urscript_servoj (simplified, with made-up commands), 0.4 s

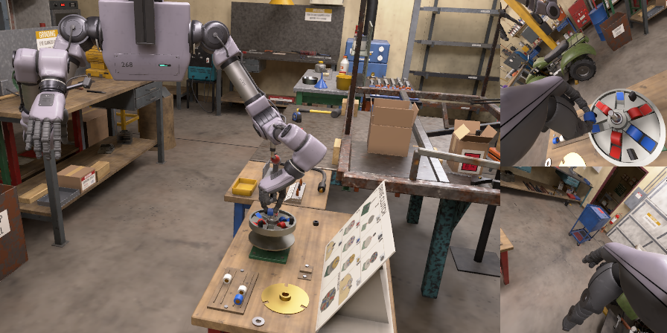R joints 24 16 127 -163 112 -169, 476 -198 399, 0 0 -100, 100 0 0, 96, tips 15 -12 123, 26 105 124, 5 106 125, -16 106 122, -40 102 103. L joints 13 33 90 71 -106 -90, 421 375 179, 1 0 -100, 16 99 0, 5, tips 14 -32 124, 22 -60 125, 5 -45 63, -12 -43 56, -28 -40 51. Torso joints 619. Base. Camera 1601 122 778, -92 14 -36, 14 99 4
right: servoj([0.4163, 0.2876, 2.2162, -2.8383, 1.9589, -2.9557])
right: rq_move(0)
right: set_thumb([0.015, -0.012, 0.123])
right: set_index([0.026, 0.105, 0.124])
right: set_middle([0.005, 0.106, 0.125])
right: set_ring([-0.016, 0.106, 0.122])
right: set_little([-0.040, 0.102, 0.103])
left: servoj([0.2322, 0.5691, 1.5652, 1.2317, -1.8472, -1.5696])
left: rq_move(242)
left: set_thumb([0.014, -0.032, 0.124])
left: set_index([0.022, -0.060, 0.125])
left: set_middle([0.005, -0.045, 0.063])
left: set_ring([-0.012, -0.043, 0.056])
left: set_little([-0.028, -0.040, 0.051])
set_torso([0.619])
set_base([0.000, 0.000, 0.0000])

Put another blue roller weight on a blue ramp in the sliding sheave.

right: servoj([0.4166, 0.2868, 2.2160, -2.8392, 1.9591, -2.9562])
left: servoj([0.2452, 0.5278, 1.4694, 1.1672, -1.8602, -1.6998])
left: rq_move(255)
left: set_thumb([0.018, -0.044, 0.121])
left: set_index([0.021, -0.048, 0.121])
left: set_little([-0.027, -0.039, 0.052])
set_base([0.000, 0.000, -0.0004])
